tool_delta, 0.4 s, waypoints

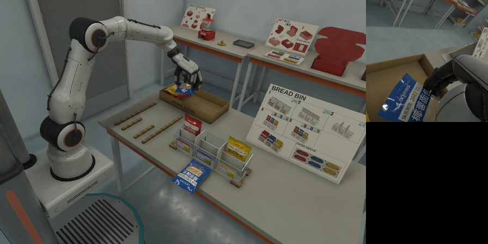R 63 579 1130, 0 100 -2, 99 0 -13, 59, tips 21 23 177, 34 103 178, 9 104 178, -14 57 92, -30 55 83. Base. Camera 723, 4 59 81, 100 -7 0

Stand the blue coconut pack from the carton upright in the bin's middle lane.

R486407498500499467484t500507500i500496499m500497500r500500500l500500500 B500500500
